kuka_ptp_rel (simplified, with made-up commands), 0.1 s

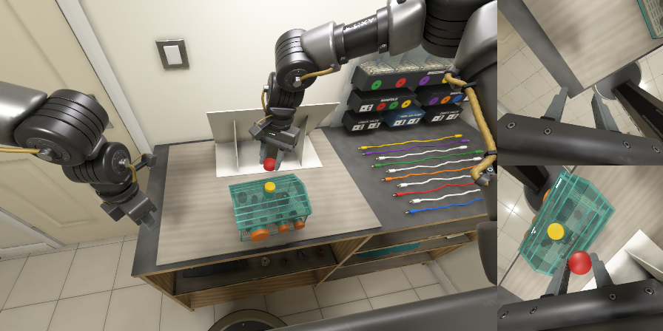R joints 116 16 -127 99 -52 29 -149, 515 -133 1021, -13 11 -98, 62 78 0, 36. L joints 114 28 -119 133 -64 4 -35, 401 201 994, 0 0 -100, -71 -70 0, 42. Torso joints 771. Base. Head -9 49. Camera 128 -12 1464, 65 -10 -75, -15 -99 0

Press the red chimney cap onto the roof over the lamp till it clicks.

R: PTP_REL {A1 0.59, A2 0.80, A3 1.12, A4 3.11, A5 -0.11, A6 -0.97, A7 2.59}
R: GRIP(0.0)
L: PTP_REL {A1 -0.01, A2 0.04, A3 -0.01, A4 -0.04, A5 0.00, A6 0.01, A7 -0.07}
